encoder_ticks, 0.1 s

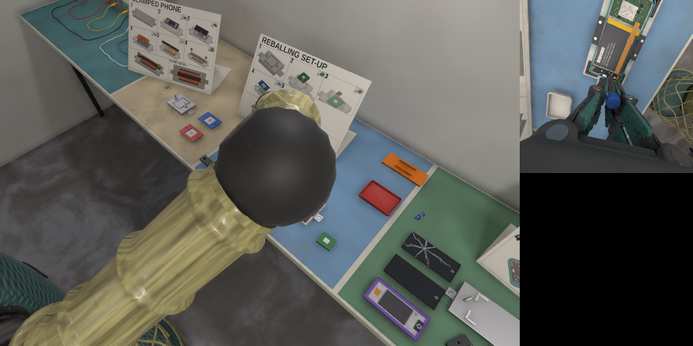R joints 140 31 18 103 -48 -51 -48, 744 -323 97, 0 0 -100, -97 24 0, 8. Torso joints 546. Base. Camera 218 -550 856, 52 26 -81, 44 -90 -1
3636,2403,2248,3218,1505,1469,1502,8,546,0,0,2048

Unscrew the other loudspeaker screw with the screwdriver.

3632,2419,2264,3223,1484,1455,1415,6,546,0,0,2048
